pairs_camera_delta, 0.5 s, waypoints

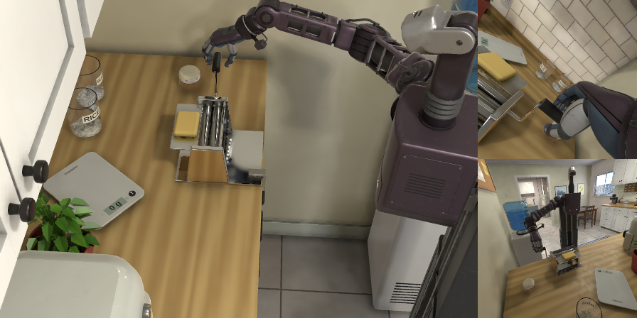R -54 -259 1798, -19 66 73, -98 -17 -10, 33, tips 12 17 104, 17 63 106, 3 62 105, -10 63 102, -23 65 92. Camera 1335, 2 -68 -73

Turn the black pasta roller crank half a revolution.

position x=+42 y=+4 z=+0 rotation rx=-0.3 ry=+1.0 rz=-0.9 grip=-1 thumb thumb_x=+0 thumb_y=+0 thumb_z=+0 index index_x=+0 index_y=-1 index_z=-1 middle middle_x=+0 middle_y=+1 middle_z=+0 little little_x=+0 little_y=+0 little_z=+0
